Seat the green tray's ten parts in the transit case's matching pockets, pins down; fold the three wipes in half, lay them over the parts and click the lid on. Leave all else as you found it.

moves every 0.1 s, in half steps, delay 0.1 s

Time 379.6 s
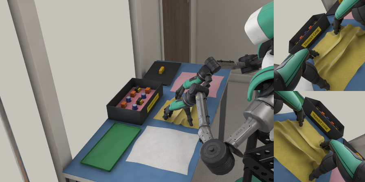C529 R550709587498600500402498519096t516487623i521606624m504608625r487607622l472604602e638687635 L534709546499600501578501437096t515514622i521395624m504390624r488394622l472396603e554679446

Rm500496501 Lt500494502m500504501
Lt500494502m500505501
Rt499502500m500495501 L501504498
R502504501t499502501m500494501 Lt500493502m500506501
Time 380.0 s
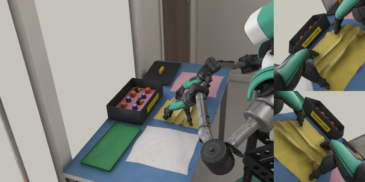C529 R551709587498600500402498519096t515487623i521606624m504609625r487607622l472604602e638687636 L534709546499600501578501437096t515514623i521395624m504392625r488394622l472396603e554679446

hold
Rt500502501m500493501
R503506500 Lt500493502m501505501
L501504498m501505501
Rm500494501 Lm501505501
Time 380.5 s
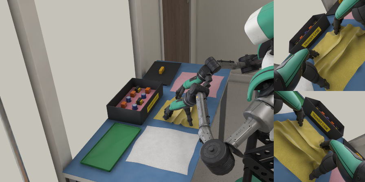C529 R551709587498600500402498519096t515488623i521606624m504607625r487607622l472604602e638687636 L534709546499600501578501437096t515513623i521395624m504393625r488394622l472396603e554679446

L503504500m500505501
Rm501493501 Lt499493502
R503504500
Rm501493502
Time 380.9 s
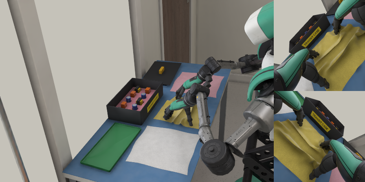C529 R551709587498600500402498519096t515489623i521606624m504607625r487607622l472604602e638687636 L534709546499600501578501437096t515511623i521395624m504395625r488394622l472396603e554679446

Lm500504500
Rt499500500
Rm500495501 Lt500495501
Rt499499500
L500502500
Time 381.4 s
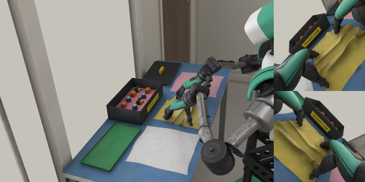C529 R551709587498600500402498519096t515489623i521606624m504605626r487607622l472604602e638687636 L535709546499600501578501437096t515511623i521395624m504396625r488394622l472396603e554679446

R500494500m500496501 L500494500m500502500
R502484501500498497500 L499484502t501496501m500501501
R500474500500498497500t501500500m500499500 L499476502t501499500m500498500
R500474500m500503499 L499474502t500504499m500497500
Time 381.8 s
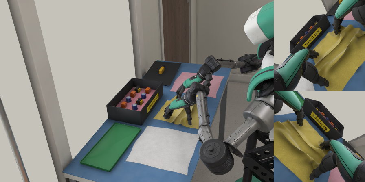C529 R551707587499600500402499518096t514488623i521606624m504602627r487607622l472604602e638687636 L534707546500600501578501437095t515506624i521395624m504398626r488394622l472396603e554678446

R500482500m500504499 L500482500499500502500t500505499
hold
L500500500m500499500
R500500500m500501500
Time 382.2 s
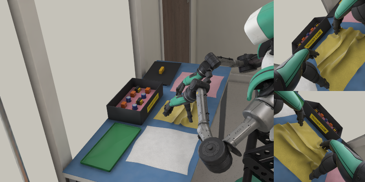C529 R551704587500600500402500518096t515488623i521606624m504606626r487607622l472604602e636686636 L534704546499600500578501437096t515511623i521395624m504395625r488394622l472396603e553678447

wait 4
L500502500
hold
L500500500
hold
Rt500507502i500494502m500498500r500498500l500499501 Lt500498501i500505501m500502500r500501500l500502501
Rt500512502i500487502m500492500r500492500l500495503 Lt500493501i500510501m500507500r500507500l500506503
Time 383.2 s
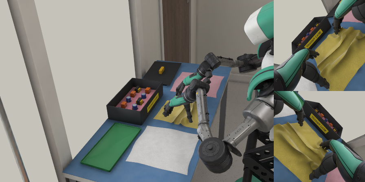C529 R551704587500600500402500518096t515488623i521606624m504606626r487607622l472604602e636686636 L534704546499600500578501437096t515511623i521395624m504395625r488394622l472396603e553678447

R499498502t500515501i500484501m500489500r500488500l500491504 L499498502t500488501i500514501m500512500r500511500l501508504
R498498503t500511500m500489500r500488500l500490505 L495498504t500487501i500512500m500512500r500511499
R496496502t500509499i500490499m500489499r500488500l500492503 L494498505i500511500m500512500r500511500l500506503
R495496504t500510500i500488500m500489500r500488500l500492503 L494496505i500511500m500512500r500511500l500509503
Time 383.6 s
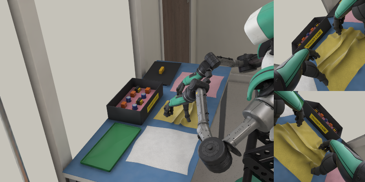C529 R551704588500600500402500518074t515503625i521590625m504595626r487595622l472596607e636686636 L534704546499600500578501437078t515501626i521409626m504406625r488405622l472404606e553678447

R495496504502502501500t500513500i500487500m500488500r500488500l500489501 L492496507t500498498i500511500m500512500r500512500l500511502
R495496504t500511500i500495500m500488500r500488500l500486501 L491496505t500493499i500504500m500512500r500511500l500511501
R496496502t500503500i500495500m500490500r500495500 L491496505t500491500i500505500m500505500r500505500
R496496505t500502500m500495500r500495500l500496500 L491494505t500489500m500504500r500505500l500504500
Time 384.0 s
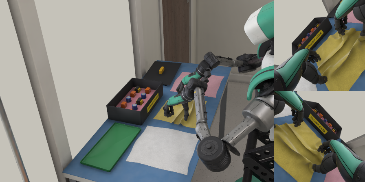C529 R550703588499600500402499519048t515516625i521577625m504581625r487580622l472582609e635686636 L532704547499600500578501437058t515494625i521422626m504421625r488419622l473416609e552678449

R496498505i500498500m499500500l500499500 L494496505t500498500l500504500
R498498503t500511498i500495499m500498499 L495498504t500490499i500508499m500505499l500503500
Rt499500500i500499500m500499500 Lt500498500i500501500m500501500
Rt500507499i500496500m500496500 Lt500494499i500502499m500501499
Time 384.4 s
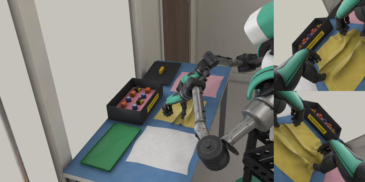C529 R549703589499600500402499519040t515520624i521574625m504576625r487575622l472577609e635685636 L530703548499600500578501437045t515485625i521426626m504425625r488424622l472422609e551678450

Rt500496501i500502501m500499501 Lt499500500i500496500m500498500
R500500500t500498500
Rm500501500 Lt500501500
hold
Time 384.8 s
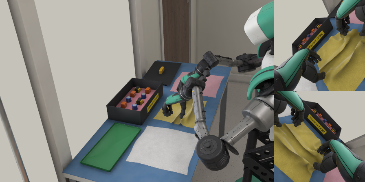C529 R549703589499600500402499519039t515520624i521574626m504574626r488575622l472577609e634685636 L530703548499600500578501437041t515481624i521425625m504425625r488424622l472422609e551678450

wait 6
R500500500 L500500500
R500502500 L500502500
R500506500 L500506500
R500510500 L500508500503500500500
R500512500 L502512501
R501514498 L502512501
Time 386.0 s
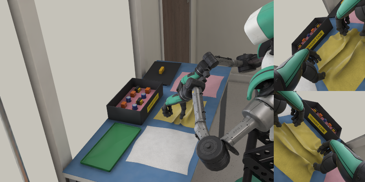C529 R549704589499600500402499519040t515519624i521574626m504574625r488575622l472577609e635686636 L530704549499600501578501437042t515481624i521425625m504425625r488424622l472422609e552678450

R501514498 L500512500
R500512500500500503500 L500512500
hold
R500504500 L500504500
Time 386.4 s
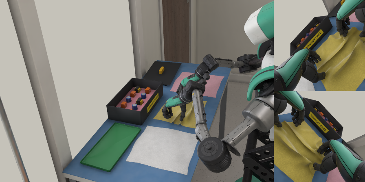C529 R549707589499600501402499519040t515519624i521574626m504574625r488575622l472577609e636687635 L530707549499600502578502437042t515482624i521425625m504425625r488424622l472422609e553679449

hold
L500502500
hold
Ri500501500
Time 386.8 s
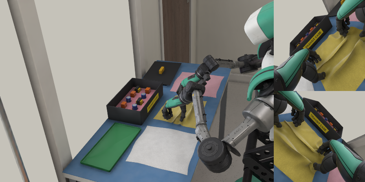C529 R549707589498600501402498519039t515519624i521573626m504574625r488575622l472577609e637687636 L530708549499600502578502437042t515482624i521425625m504425625r488424622l472422609e553679449

Ri500502499
R500502500 L500502500
R500504500i500502500 L500504500
R500504500 L500506500
R500504500 L500506500
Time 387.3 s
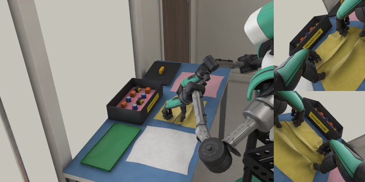C529 R549707589498600501402498519040t515520624i521574625m504574625r488575622l472577609e637687636 L530708549499600502578502437042t515482624i521425625m504425625r488424622l472422609e553679449

R500504500 L500508500
R500502500 L500508500
R500504500i500499500
R500506500
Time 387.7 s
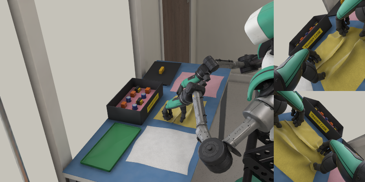C529 R549708589498600501402498519040t515520624i521575625m504574625r488575622l472577609e637687635 L530709549499600502578502437042t515482624i521425625m504425625r488424622l472422609e553680449

Lt500500501
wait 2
R500504500t500504500i500495500m500494500r500494500l500495500 Lt500495500i500505500m500505500r500506500l500505500
Rt500510500i500489500m500489500r500488500l500489500 Lt500490500i500511500m500510500r500511500l500511500
R500506500t500511500i500488500m500488500r500488500l500488500 L500506500t500488500i500512500m500511500r500512500l500512500
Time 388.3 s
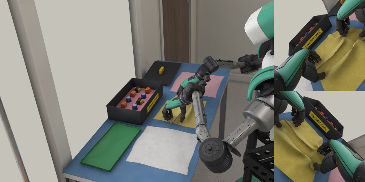C529 R549709589498600501402498519038t515520624i521574625m504574625r487574622l472576609e637687635 L530709549499600502578501437041t515481624i521426625m504425625r488425622l472423609e553680449

Rt500511500i500495500m500495500r500494500l501495500 Lt501496500i500505500m500504500r500505500l500505500
Rt500502500r500496500l501495500 Lt501487497i500504499m500502499r500505500l501504500
Rt502515496i500494498m500496498r500494500l500494500 Lt503475493i499510497m500505498r500504500l501504500
R495506504500500500500t503526491i499487496m500492497l500493500 Lt504464487i499515494m500508497
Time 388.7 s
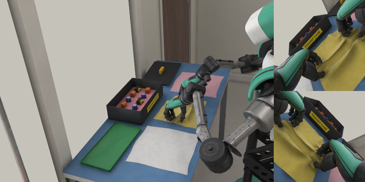C529 R549708589498600501402498519025t514524625i521564625m504564625r487563622l473566609e637687635 L531708549499600501578501437028t514478625i521436625m504434625r488436622l472433609e553680449

Rt504535488i499484495m500491497 Lt503473490i499512496
Rt503523491 L498502499i500509497m500505499r500503500l500503500
R501500498t501513495m500496499r500498500l500498500 Lt502487495
R500504500t501508497i500492498m500497500r500497500l500497500 L500504500t501488495i500510497m500503500r500503500l500503500
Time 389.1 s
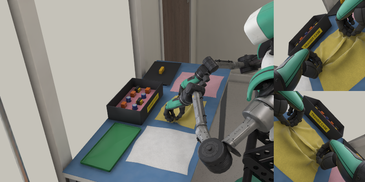C529 R549709589499600500402499519000t516544620i520556623m504557623r487557622l472559609e637687635 L530709549499600502578502437000t516456620i520442623m504442622r488440622l473438609e553680449

Rt501503499i500494498r500497500 L499506502t501492497i499509498m500502501r500503500l500503500
R500506500t500499501i500495499m500498500r500497500l500497500 Lt500496499i499507499m500500501r500503500l500503500
Rt500497502i500497500m500499501 L500508500t500500501i500504499m500499501r500503500l500503500
Rt499495503m500500501r500498500 Lt500501501i500503500m500499501
R501508498t499495503i500499501l500499500 Lt500503501i500501500m500499501r500502500l500502500
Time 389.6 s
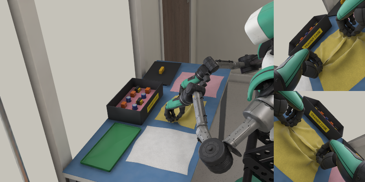C529 R549709589498600501402498519000t516542621i521555624m504555624r487553622l472555610e638687635 L530709549499600502578503437000t516458621i521444624m504444623r488445622l473443609e553680449

Rt500495502r500498500l500498500 Lt499504502m500499501
R501508498t500497501m500500501r500498500 L501508498t499504502i500500501
R501508498r500498500l500498500 Lt499504502i500499501
Lr500501500l500501500
L501508498i501500500
R501506498t500497501r500499500 L501506498r500501500l500501500
hold
Lt499504501
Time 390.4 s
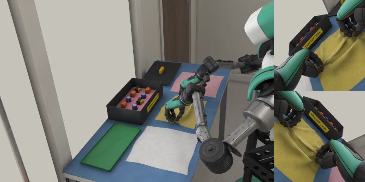C529 R548709589498600501402497519001t515538623i520554625m504554625r487550622l472552610e637687635 L530709549499600502578503437002t516460623i521444625m504443624r488447622l472446609e553680449

Rl501499500 Li500499501
Lm500500501
L503508500498502499500
Lr500501500l500501500
Li500499500
Rt500504499i500497499m500498500 L501508498t500495499i500503499m500502499
Rt501514495i500492497m500496498 L501506498t501485495i499508497m500505498
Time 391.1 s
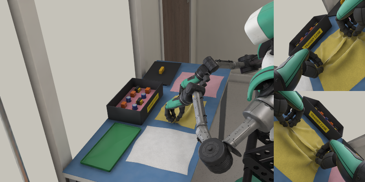C529 R548709589498600501402498519001t515538623i520554625m504554625r487549622l473551610e637687635 L530709549498600502578502437004t516462623i521444625m504443625r488448622l472447609e553680449

Rt503524489i499486494m501493496 Lt503475489i499514494m500508497
Rt503526487i499485493m501492496 Lt503476488i499516493m500507497r500501500
Rt503525488 Lt503476488l500501500
Li499517493m501505498
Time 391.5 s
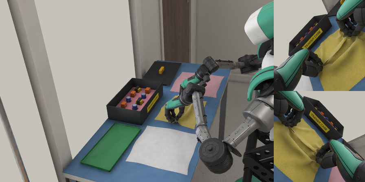C529 R548709589498600501402498519000t515541623i520554625m504553624r487549622l473551610e637687635 L530709549499600502578502437000t516457622i521444625m504448623r488449622l472447609e553680449

Ri500484493m500492497r500499500l500499500 L502506501r500501500
Rt504525488 Lt502476488m501505498l500501500
Lr500501500
Rt503524488r500499500
Rl500499500
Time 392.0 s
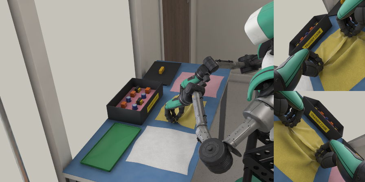C529 R548709589498600501402498519000t515543622i524553625m503550624r487548622l473550610e637687635 L530709548499600502578502437000t517457623i524445625m505449623r488451622l472448609e553680449

Rm501494497
R501504498 L503504502
R501502498 L504502501
R501498498 L504498501
R500494500 L504494501498500499500
R500490500498500499500 L503490502i495517493m500505498r500501500l500501500
R500486500 L502488501
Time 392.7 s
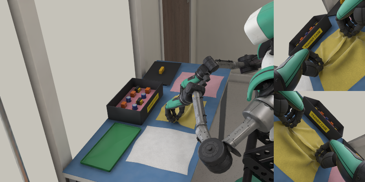C529 R549708589498600500402498519000t515543622i524553625m503550624r487548622l473549610e637687635 L530708549499600501578501437000t518457622i525445625m505449623r488451622l472448609e553680449

R500486500 L501486498t502476488
R500484500 L501484498t503475488i499519492
R502480501 L501480498
R502476501 L500476500498500499500
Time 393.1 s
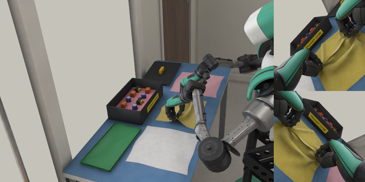C529 R549706589499600500402499519000t515544622i524553625m503550624r487548622l473549610e636687635 L531706549499600501578501437000t516457622i518443626m504450623r488451622l472449609e552679449

R502474501 L500474500
R500472500 L500472500l501501500
R500472500501500498500 L501474498r500501500
R501474498 L500474500
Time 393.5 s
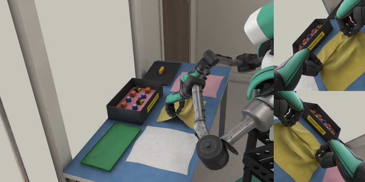C529 R549700589499600500402499519000t515544622i524553625m503550624r487548622l473549610e634685636 L531701548500600500578500437000t517456623i517443626m504450623r488451622l472450609e551677451

R500476500 L500476500
R500480500 L500480500
R502486501 L500486500
R500492500 L500492500
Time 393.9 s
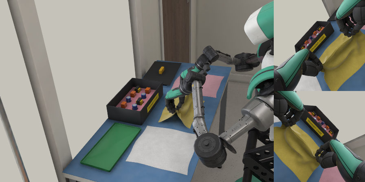C529 R549695589500600500402500519000t515544622i524553625m503550624r487548622l473549610e631684636 L531696548500600500578500437000t517456623i517443626m504450623r488452622l473450609e550676452

R500496500
hold
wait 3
R500496500 L500496500
R499492502 L498492499
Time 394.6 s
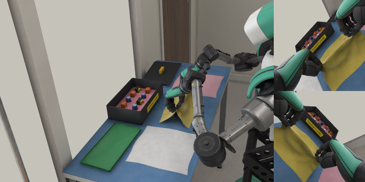C529 R549694589500600500402499519000t515544622i524553625m503550624r487548622l473549610e631684636 L531695548500600500578500437000t517456623i517443626m504450623r488452622l473450609e549676452

R499484502 L497482498
R499476502 L497474498
R497468500 L497468498
R494464501 L497466498
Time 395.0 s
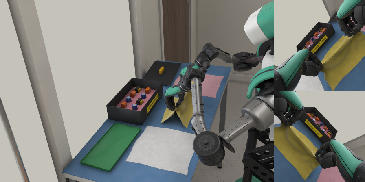C529 R549691590500600500402500519000t515544622i524553625m503550624r487548622l473549610e629683636 L530691548500600500578501437000t517456623i517443626m504450623r488452622l473450609e548675453

R494464501 L494464498502498501500
R496464502 L494464498
R494466501500500503500 L494464498
R492466501 L492466497
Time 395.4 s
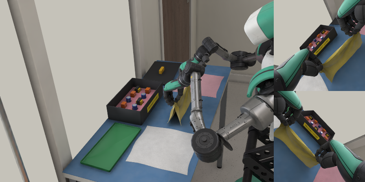C529 R547684590499600500402499519000t515544622i524553625m503550624r487548622l473549610e625680635 L529684548499600501578501438000t517456623i517443626m504450623r488452622l473450609e547672454

R486470502500500503500 L487468497500500503500
R479474501500500503500 L481472498502500504500
R474478500502500504500 L476478499502500504500e495484496
R473480499501500506500 L471480498503500502500
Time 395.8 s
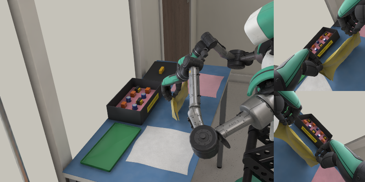C529 R544678590497600500402497519000t515544622i524553625m503550624r487548622l473549610e620678634 L526678547498600502578503438000t517456623i517443626m504450623r488452622l473450609e545670456

R470482499501500506500 L468480498505500504500
R470482499501500506500 L470480497504500505500
R473482499501500506500 L473482499504500505500
R476484499501500506500 L476484499504500505500
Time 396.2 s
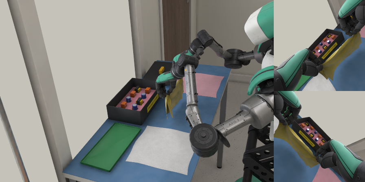C529 R538674590494600501402494519000t515544622i524553625m503550624r487548622l473549610e616676633 L520674547495600504578506438000t517456623i517443626m504450623r488452622l473450609e545667455

R483490499 L483488499
R490494500500500503500 L490492500
hold
R500498500
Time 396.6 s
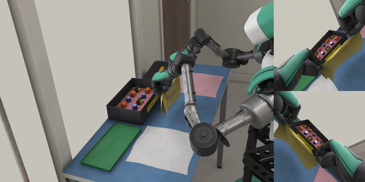C529 R534672590492600501402491519000t515544622i524553625m503550624r487548622l473549610e614675632 L516671547493600505578509438000t517456623i517443626m504450623r488452622l473450609e544667455

hold
hold
hold
hold
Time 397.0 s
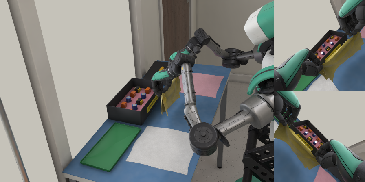C529 R534671590491600501402491519000t515544622i524553625m503550624r487548622l473549610e614675632 L516671547493600505578509438000t517456623i517443626m504450623r488452622l473450609e544667455

hold
hold
hold
hold
